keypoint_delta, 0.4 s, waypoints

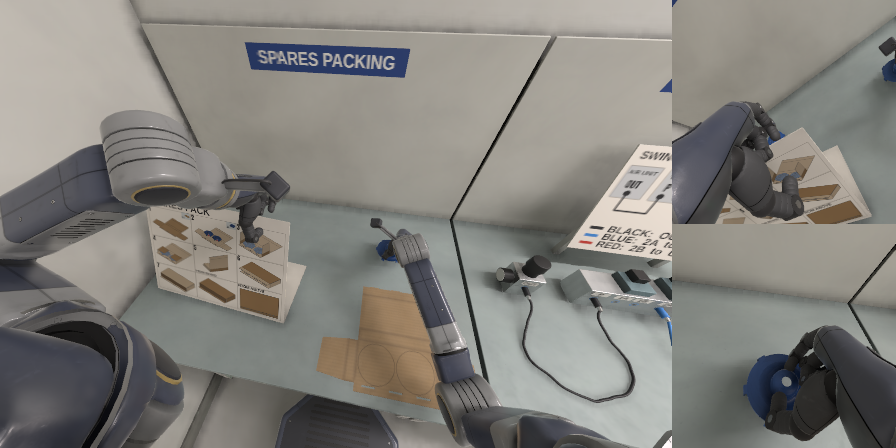R 178 612 435, -24 95 20, 62 -1 79, 16, tips 17 25 107, 17 66 108, 6 45 62, -10 43 56, -22 42 51. L -136 325 292, 0 100 0, -16 0 -99, 29, tips 16 -17 107, 16 -77 108, 6 -44 75, -10 -40 66, -22 -39 60. Base. Camera 658, 0 75 67, 100 0 0

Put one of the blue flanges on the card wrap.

R479502407505500500481500480t498504497i502491496m500500500r500500500l501499501 L500500499499500497501500506t500500500i500500499m500500500r500500500l501500500
